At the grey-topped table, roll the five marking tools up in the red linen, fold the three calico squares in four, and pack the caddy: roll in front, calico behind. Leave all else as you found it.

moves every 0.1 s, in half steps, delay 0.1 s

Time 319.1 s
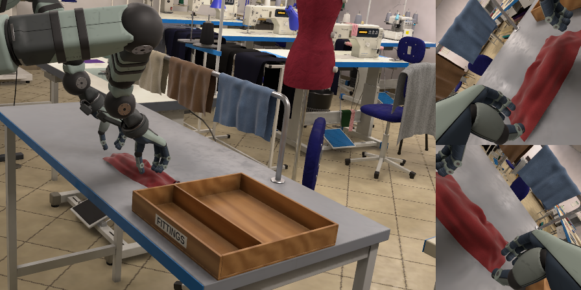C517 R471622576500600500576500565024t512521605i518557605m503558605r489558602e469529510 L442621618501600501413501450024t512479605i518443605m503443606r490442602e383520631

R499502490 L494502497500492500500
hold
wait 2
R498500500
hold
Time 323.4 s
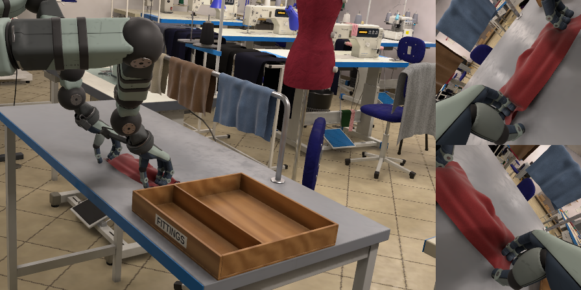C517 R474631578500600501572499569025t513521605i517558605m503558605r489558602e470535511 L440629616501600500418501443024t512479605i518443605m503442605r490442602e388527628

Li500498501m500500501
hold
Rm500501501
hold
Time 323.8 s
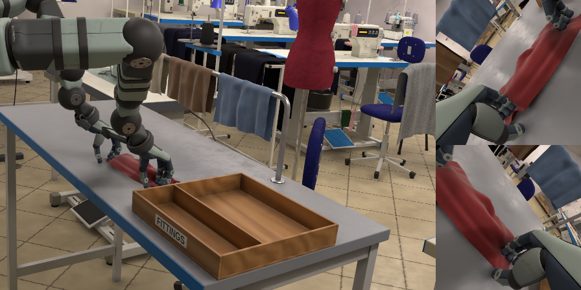C517 R474631578501600501572499569025t513521605i518558605m504558605r489558602e470535511 L440629616501600500418501443024t512479605i517443605m503442605r490442602e388527628

hold
Rm499501501
hold
Ri500503500
hold
Li501497500
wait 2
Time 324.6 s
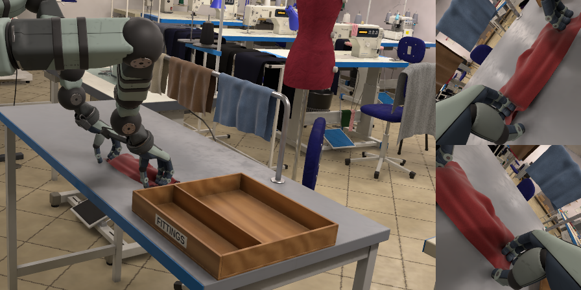C517 R474631578501600501572499569025t513521605i518559605m503558605r489558602e470535511 L440629616501600500418501443024t512479605i518442605m503442605r490442602e388527628

Rm500502501 Lm500499501
Ri499501501 Li500498501
hold
Ri499500500 Li500499501
hold
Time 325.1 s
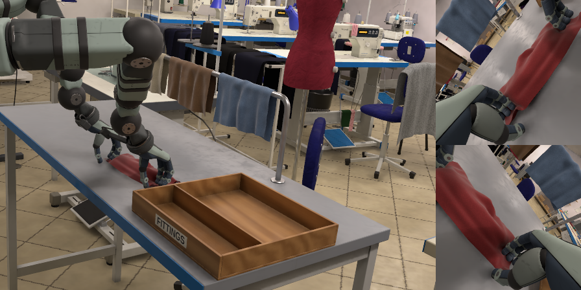C517 R474631578501600501572499569025t513521605i517559606m503558606r489558602e470535511 L440629616501600500418501443025t512479605i518441606m503442605r490442602e388527628

R498506498500500500500t500501500i500499500m500501500 Lt500499500i499500500m501500500r500501500
R496506498502500496500 L498504500
R496504496505500494500t500502500i501498500m500499500r500499500 Li500502500m500501500r500502500
Rt501505499i500498499r500495500 Lt501495499i500504499m500502500r500505500
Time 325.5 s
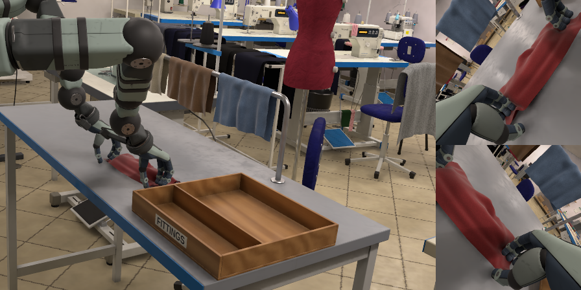C517 R474631578503600503572496569025t512521605i517558606m503558605r489558602e470535510 L440629616500600500418500443023t512478605i517442606m504443605r490443602e388527628

Rt501509498i500495499m500496499r500494500 L498504500t500498500i500503500r500502500
Rt501513496i500493498m500496498 Lt500497500m500501500r500503500
R498502500t501514496i500493498 L498504500t500502500i500499500
Rm500497499r500498500 Lt500501500i500499500r500499500
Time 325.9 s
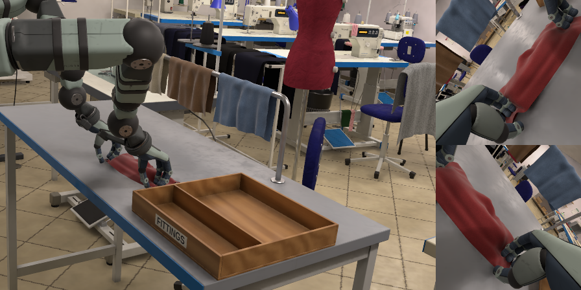C517 R474631578503600503572495569011t514530602i517552604m503554604r489552602e470535510 L440629616500600500418500443018t513476604i517445605m504445605r490446602e388527628

R498500500 L496504500t500501500i500499500
R498502500t500502500i500499500 Lm499500500
Rt499499501m500499501r500499500
R498502500t499496502i500501501m500500501r500499500 Lm499500501
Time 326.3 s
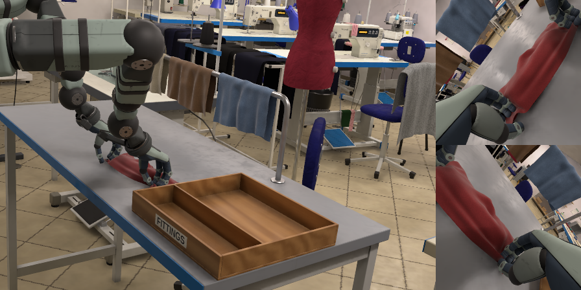C517 R474632578504600504572495569002t514536601i517549603m503552603r489551602e470536510 L440629616500600500418500443019t513477604i517445605m503445605r490445602e388527628

Rt499495502i500502501r500498500 Lm500500501
R498504500t499495502
Ri500502501 Lt500499500i500501500m500501500r500501500
Rt500496501i500503501m500501501r500501500 Lt500496499m500501500r500504500
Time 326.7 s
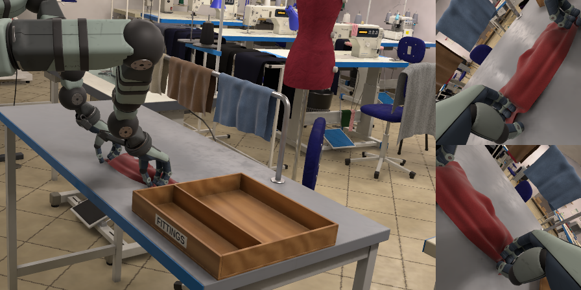C517 R474631578504600504572495569005t513533602i517550604m503551604r489549602e470536510 L440629616500600500418500443019t513477604i517445605m503446605r490445602e388527628

R496504498t500494501r500503500 L498506500t500500501i500499500m501500500r500503500
Rt500493502i500503501r500504500 Lt500501500i500499500r500501500
Rm500501501 L498504500t500496499i500501500m500501500r500503500
Rt499494502i500503501m500501501 Lt500499500i500500501m500500501r500499500
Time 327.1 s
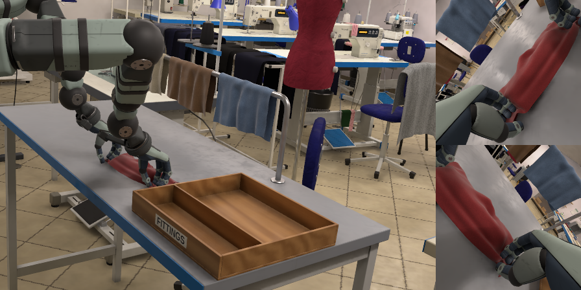C517 R473631578504600504572495569009t513530603i517551604m503552604r489552602e470536510 L440629616500600500418500443017t513476605i517446605m504447605r490447602e388527628

R498504498t499493502i501502501m500502501 Lt500497499i500499500m500499500r500501500
Rt499492502i501502501m500502501 L496504500t501493499i500502500m500501500r500502500
R496504498t500496502i500500501m500500501 Lt500499500i500501500r500500499
Rt500501500i500499500m500499500r500496500 Li500500501m500500501r500502500
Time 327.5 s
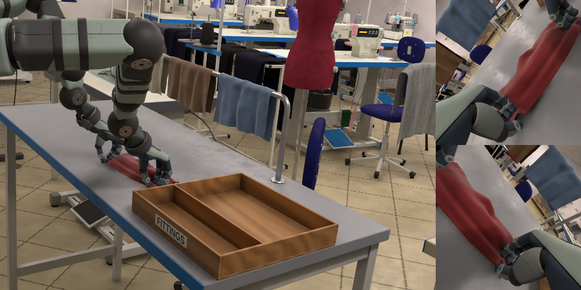C517 R474631578504600504572495569012t513529604i518553605m503553605r489553602e470535510 L440630616500600500418500443010t513471603i517447605m504448604r490449602e388527628

R496504498t501508498i499495499m500497499r500495500 L498504500t500496499i500503500m500501500r500502500
Rt501510497i500494498m500496499r500494500 Lt501490496i500506498m500503499r500503500
Lt501488496i500506498
L496504500m500503499r500502500
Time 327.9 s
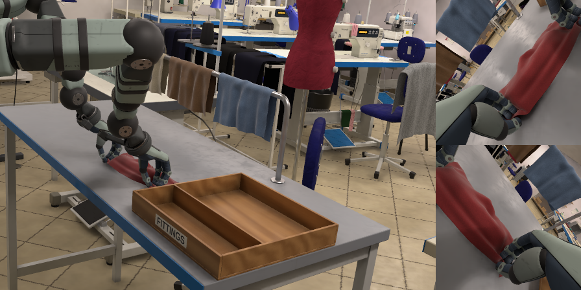C517 R473631578504600504572495569001t514536602i517548604m503550604r489548602e470535510 L441630617500600500418500443002t514465602i517452604m504450604r490451602e388527628

R496502498t500505498i500496499m500498500
Rr500499500 L496504500i500503499
Rt500506498 L498504500
Ri499495499m500498500r500499500 Lr500501500
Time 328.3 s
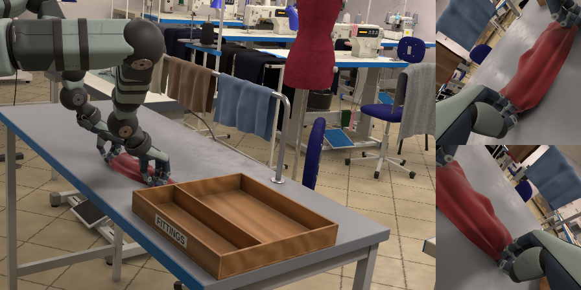C517 R473631578504600504572495569000t514537602i518548604m503548604r489546602e470535510 L441630617500600500418500443000t514463601i518452604m504452603r490453602e388527628

R498504498m500498499 L498504500m500501500
Rr500499500
Rt501508497i500494498m500498499r500498500
L500504502t500495498
Rr500499500
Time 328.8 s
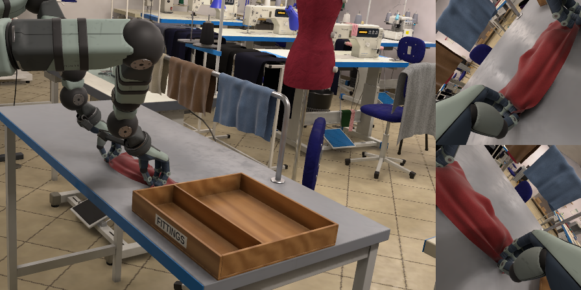C517 R473631578504600504572495569000t513537602i517547605m503547604r489544602e470535510 L441630617500600500418500443000t514463601i518452604m504452603r490454602e388527628

R496504498 Li500504499
hold
L500504502
hold
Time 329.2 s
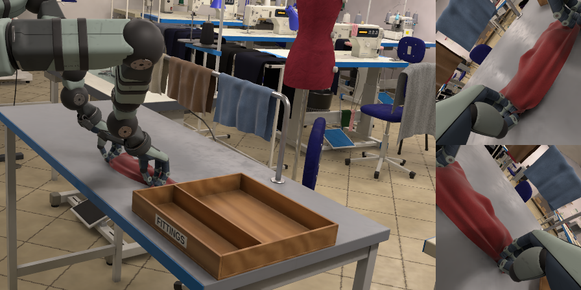C517 R473631578504600504572495569000t513537602i518548605m503547604r489544602e470535510 L441630617500600500418500443000t514463601i518452604m504453603r490454602e388527628

hold
Lr500501500
hold
hold
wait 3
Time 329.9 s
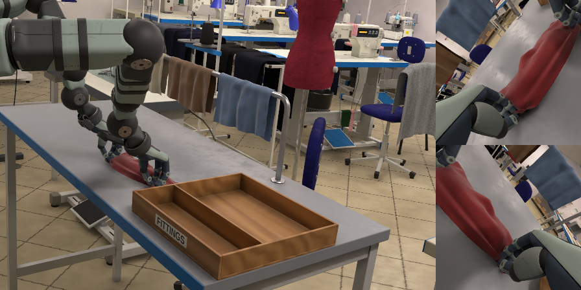C517 R473631578504600504572495569000t513537602i518548605m503547604r489544602e470535510 L441630617500600500418500443000t514463601i518453604m504453603r490455602e388527628

hold
hold
hold
hold
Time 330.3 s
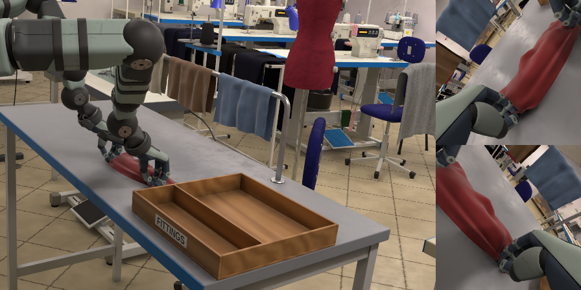C517 R473631578504600504572495569000t513537602i518548605m503547604r489544602e470535510 L441630617500600500418500443000t514463601i518453604m504453603r490455602e388527628

hold
hold
hold
hold
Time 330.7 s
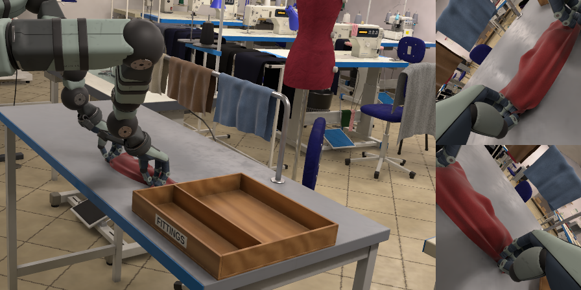C517 R473631578504600504572495569000t513537602i518548605m503547604r489544602e470535510 L441630617500600500418500443000t514463601i518453604m504453603r490455602e388527628

hold
hold
hold
hold
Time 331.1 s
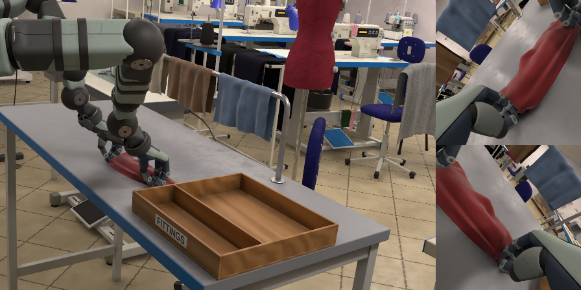C517 R473631578504600504572495569000t513537602i518548605m503547604r489544602e470535510 L441630617500600500418500443000t514463601i518453604m504453603r490455602e388527628

hold
hold
hold
hold
